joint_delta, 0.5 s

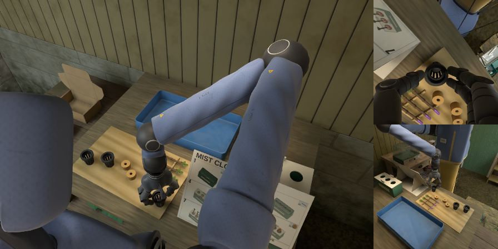R joints 103 17 -121 136 -61 -14 85, 470 -17 75, 6 4 -100, -47 88 1, 51, tips 0 -37 177, 15 36 178, -15 37 179. Torso joints 790. Base. Camera -39 -230 1068, 67 13 -74, 18 -98 -1

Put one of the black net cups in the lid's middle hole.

R500500500500500500500482t500513497i500491498m500490498 B500500500
